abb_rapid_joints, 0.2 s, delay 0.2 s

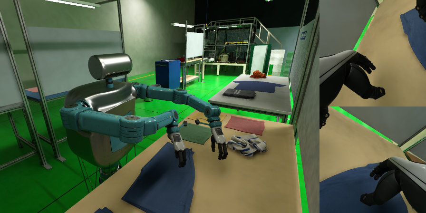R joints 99 1 -100 89 64 -107 136, 506 -18 888, 0 0 -100, 65 -76 0, 54, tips 15 12 124, 21 81 126, 4 81 125. L joints 92 26 -86 62 94 -50 -18, 664 118 887, 0 0 -100, -65 76 0, 54, tips 15 -13 124, 21 -82 126, 4 -82 125. Torso joints 247. Base. Camera 758 -694 1435, -44 83 -34, 89 45 -3
T_ROB_R: MoveAbsJ [99.2,1.4,-100.4,88.7,63.9,-106.7,135.5], vmax, fine, tool0;
T_ROB_R: g_MoveTo 53.6;
T_ROB_R: Set_thumb [15.0,12.5,124.3];
T_ROB_R: Set_index [21.0,81.0,125.6];
T_ROB_R: Set_middle [4.0,81.2,125.0];
T_ROB_L: MoveAbsJ [91.5,26.0,-86.3,61.7,93.7,-50.3,-17.8], vmax, fine, tool0;
T_ROB_L: g_MoveTo 53.9;
T_ROB_L: Set_thumb [14.8,-12.7,124.4];
T_ROB_L: Set_index [21.1,-81.5,125.6];
T_ROB_L: Set_middle [3.7,-81.5,125.4];
Set_torso [247.1];
Set_base [0.0,0.0,0.0];

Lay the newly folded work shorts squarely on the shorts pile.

T_ROB_R: MoveAbsJ [99.2,1.2,-100.5,88.5,63.9,-106.7,135.5], vmax, fine, tool0;
T_ROB_R: g_MoveTo 53.5;
T_ROB_R: Set_thumb [15.1,12.4,124.3];
T_ROB_R: Set_index [21.0,80.9,125.5];
T_ROB_R: Set_middle [4.0,81.3,124.9];
T_ROB_L: MoveAbsJ [91.5,26.1,-86.3,61.8,93.7,-50.3,-17.8], vmax, fine, tool0;
T_ROB_L: Set_thumb [15.0,-12.6,124.3];
T_ROB_L: Set_index [21.0,-81.7,125.6];
T_ROB_L: Set_middle [3.8,-80.9,125.4];
Set_base [-18.1,57.1,-8.2];
